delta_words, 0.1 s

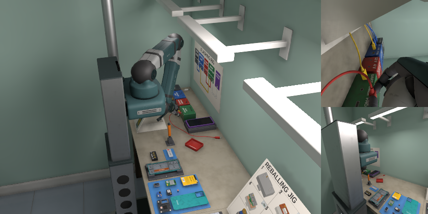R 88 1026 1604, 60 76 24, -15 -18 97, 1, tips 17 35 106, 19 57 108, 7 45 63. Base. Camera 1095, -1 52 85, 100 3 0

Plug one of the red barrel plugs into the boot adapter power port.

R left 9 down 12 away 24 tipaway 1 ccw 2 close 1t503521486i504480486m500500500 B500500500
